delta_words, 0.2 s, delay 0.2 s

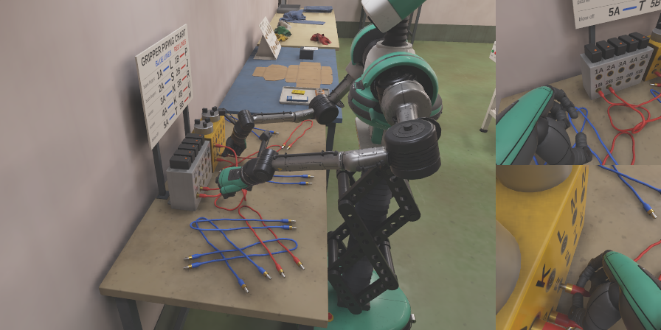R -103 781 1323, -53 82 -23, 20 39 90, 1, tips 17 35 106, 18 57 108, 6 45 63, -10 44 56, -22 42 51. L -37 638 899, 9 87 49, 98 1 -20, 13, tips 18 -27 106, 17 -67 108, 6 -43 74, -10 -40 66, -22 -39 59. Base. Camera 818, 0 53 85, 100 0 0

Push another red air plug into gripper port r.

R left 3 up 2 away 1 tipaway 0 close 1t504522486i505479485m500500500r500500500l501500500 L left 1 open 1t500500500i500500500m500500500r500500500l500500500 B500500500
